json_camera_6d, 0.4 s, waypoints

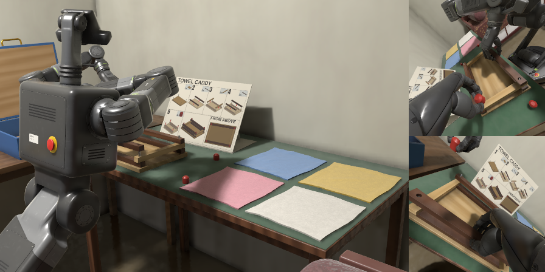R -357 9 1710, 6 95 31, 66 -27 70, 18, tips 15 30 124, 21 63 125, 4 63 125, -12 63 121, -27 61 110. L -408 -147 1895, 3 96 29, -72 -18 67, 15, tips 15 -31 125, 24 -62 126, 7 -60 125, -10 -43 56, -22 -42 51. Base. Camera 1349, -3 -96 -29
{"right": {"position": [-0.357, 0.009, 1.710], "rotation": [-0.745, -0.168, 0.646, 0.665, -0.272, 0.696], "gripper": 0.018, "thumb": [0.015, 0.030, 0.124], "index": [0.021, 0.063, 0.125], "middle": [0.004, 0.063, 0.125], "ring": [-0.012, 0.063, 0.121], "little": [-0.027, 0.061, 0.110]}, "left": {"position": [-0.408, -0.147, 1.895], "rotation": [-0.692, 0.225, -0.686, -0.721, -0.180, 0.669], "gripper": 0.015, "thumb": [0.015, -0.031, 0.125], "index": [0.024, -0.062, 0.126], "middle": [0.007, -0.060, 0.125], "ring": [-0.010, -0.043, 0.056], "little": [-0.022, -0.042, 0.051]}, "base": [0.000, 0.000, 0.000]}

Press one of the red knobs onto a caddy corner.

{"right": {"position": [-0.357, 0.018, 1.713], "rotation": [-0.745, -0.176, 0.643, 0.665, -0.266, 0.698], "gripper": 0.004, "thumb": [0.015, 0.058, 0.114], "index": [0.020, 0.048, 0.119], "middle": [0.004, 0.057, 0.122], "ring": [-0.012, 0.058, 0.120], "little": [-0.027, 0.062, 0.110]}, "left": {"position": [-0.408, -0.146, 1.895], "rotation": [-0.692, 0.224, -0.686, -0.721, -0.181, 0.669], "gripper": 0.000, "thumb": [0.020, -0.053, 0.117], "index": [0.021, -0.046, 0.120], "middle": [0.006, -0.054, 0.122], "ring": [-0.010, -0.042, 0.056], "little": [-0.021, -0.041, 0.051]}, "base": [0.000, 0.000, 0.000]}
